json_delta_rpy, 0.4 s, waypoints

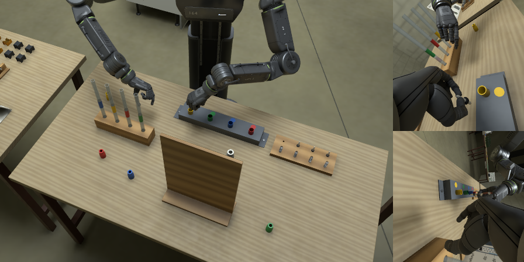R 420 -234 111, 53 12 -84, -22 98 0, 26, tips 13 13 104, 12 66 105, 6 37 62, -8 34 56, -18 33 50. L 422 -26 114, 0 0 -100, -28 96 0, 0, tips 15 -30 90, 16 -45 92, 5 -37 59, -8 -34 53, -18 -33 48. Base. Camera 1362 63 1287, -57 -5 -82, -9 100 0

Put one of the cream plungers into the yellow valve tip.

{"right": {"position": {"x": 0.0, "y": 0.1, "z": -0.1}, "thumb": {"thumb_x": 0.5, "thumb_y": 0.2, "thumb_z": 0.0}, "index": {"index_x": -0.1, "index_y": 0.2, "index_z": 0.0}, "middle": {"middle_x": 0.0, "middle_y": 0.0, "middle_z": 0.1}, "ring": {"ring_x": 0.0, "ring_y": 0.0, "ring_z": 0.1}, "little": {"little_x": 0.1, "little_y": 0.0, "little_z": 0.1}}, "left": {"position": {"x": -25.4, "y": -28.8, "z": -21.7}, "rotation": {"roll": 0.0, "pitch": 0.1, "yaw": -3.7}, "thumb": {"thumb_x": 0.3, "thumb_y": -1.4, "thumb_z": -0.5}, "index": {"index_x": 0.2, "index_y": 2.1, "index_z": -1.0}, "middle": {"middle_x": 0.0, "middle_y": 0.1, "middle_z": 0.4}, "ring": {"ring_x": -0.1, "ring_y": -0.2, "ring_z": 0.0}, "little": {"little_x": 0.2, "little_y": 0.0, "little_z": -0.1}}, "base": {"forward": 0.1, "left": 0.0, "turn_left": 0.0}}
